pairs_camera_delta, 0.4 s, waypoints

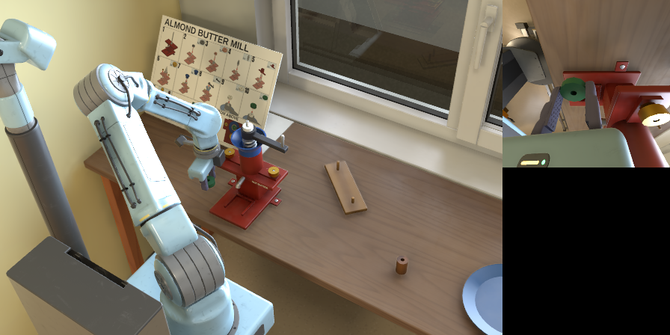R -108 23 1753, 7 72 69, 38 -66 65, 35. Camera 1295, -7 -73 -68

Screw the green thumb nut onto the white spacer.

position x=-8 y=-43 z=-36 rotation rx=-2.6 ry=-24.7 rz=-23.5 grip=-35
